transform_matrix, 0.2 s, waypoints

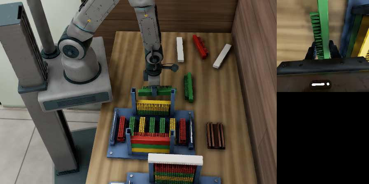R 356 -95 862, 0 0 -100, -17 -99 0, 33. Base. Camera 166 -1020 1928, 8 65 -75, 98 -18 -4
matrix: 0.985 -0.170 0.000 0.356 -0.170 -0.985 0.003 -0.095 -0.001 -0.003 -1.000 0.862; gripper: 0.033
base: 0.000 0.000 0.000

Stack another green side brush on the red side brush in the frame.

matrix: 0.986 -0.170 -0.002 0.351 -0.170 -0.986 0.004 -0.108 -0.003 -0.004 -1.000 0.916; gripper: 0.023
